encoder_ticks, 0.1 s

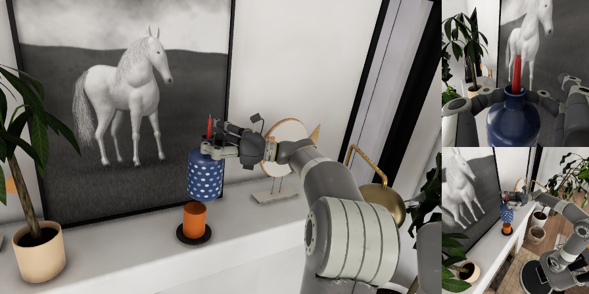R joints 73 0 -7 103 58 106 -47, 430 -383 308, 99 14 0, 14 -99 0, 25, tips 0 -26 157, 30 94 176, 0 22 159, -30 95 176. Torso joints 921. Camera 171 304 598, 27 -88 -38, -94 -32 9
2875,2045,1973,3221,2703,3257,1515,25,0,-26,157,30,94,176,0,22,159,-30,95,176,921

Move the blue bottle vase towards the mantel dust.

2906,2083,1940,3203,2664,3323,1464,10,0,-9,148,30,94,176,0,-4,145,-30,95,176,921
